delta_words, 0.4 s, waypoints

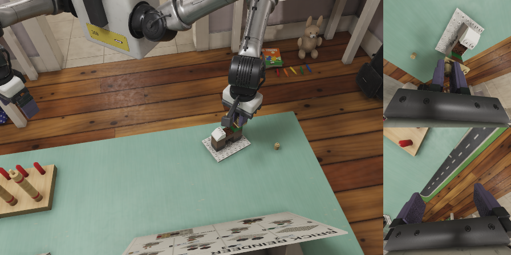R -522 610 590, 0 100 0, -85 0 52, 94. L 107 665 563, 0 100 2, -78 -1 63, 14. Base. Camera 805, -4 78 62, 100 5 0

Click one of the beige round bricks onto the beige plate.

R right 0 L down 7 tipaway 0 close 14 B500500500
